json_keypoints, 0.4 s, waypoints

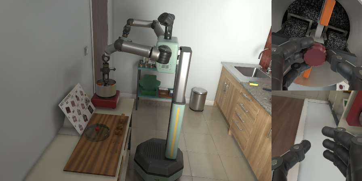R 554 -394 467, 27 9 -96, -28 96 1, 19, tips 0 -19 145, 23 17 147, 0 18 147, -23 17 146. L 602 5 245, 0 0 -100, -35 94 0, 31, tips 0 22 144, 23 -13 144, 0 -27 146, -23 -15 144. Base. Camera 56 1762 1016, 13 -90 -43, -99 -16 5
{"right": {"points": [522.1, -404.8, 581.8, 559.5, -413.2, 466.4, 548.6, -375.6, 466.8], "thumb": [0.0, -19.3, 145.0], "index": [23.0, 17.3, 146.5], "middle": [0.0, 17.6, 146.5], "ring": [-23.0, 17.4, 146.3]}, "left": {"points": [602.0, 4.6, 364.7, 593.4, 28.5, 244.7, 611.2, -19.2, 244.7], "thumb": [0.0, 21.7, 143.5], "index": [23.0, -13.4, 143.7], "middle": [0.0, -26.9, 146.3], "ring": [-23.0, -14.7, 144.3]}, "base": [0.0, 0.0, 0.000]}

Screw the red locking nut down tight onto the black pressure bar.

{"right": {"points": [522.2, -405.1, 581.4, 559.6, -413.7, 466.0, 548.6, -375.8, 466.4], "thumb": [0.0, -19.4, 145.0], "index": [23.0, 17.2, 146.6], "middle": [0.0, 17.9, 146.6], "ring": [-23.0, 17.4, 146.2]}, "left": {"points": [605.0, 2.4, 366.7, 615.2, 17.9, 246.7, 595.0, -12.3, 246.6], "thumb": [0.0, -5.2, 130.5], "index": [23.0, -7.7, 141.7], "middle": [0.0, -4.7, 139.8], "ring": [-23.0, -6.9, 141.9]}, "base": [0.1, -0.2, -0.001]}
